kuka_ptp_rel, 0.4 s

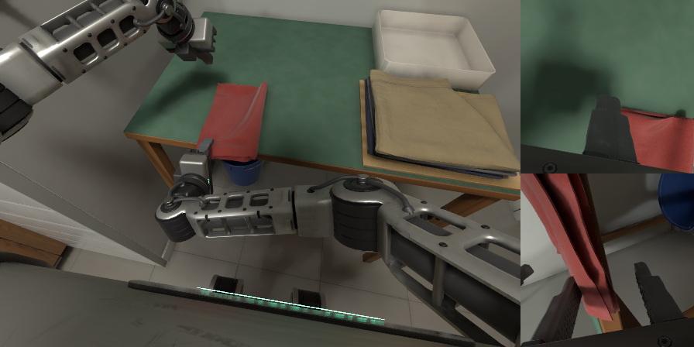R joints 47 -18 -106 69 -17 -89 -166, 419 181 763, 93 7 -37, -37 -1 -93, 53. L joints 65 39 -61 77 -123 65 -147, 637 225 867, 54 -14 -83, -6 -99 14, 0. Torso joints 355. Base. Head 9 58. Camera 108 10 1213, 52 8 -85, 15 -99 0

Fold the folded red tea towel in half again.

R: PTP_REL {A1 0.64, A2 0.31, A3 0.53, A4 1.60, A5 0.36, A6 -0.96, A7 -0.76}
R: GRIP(52.0)
L: PTP_REL {A1 0.01, A2 0.01, A3 -0.01, A4 0.09, A5 -0.04, A6 0.04, A7 0.07}
L: GRIP(3.3)
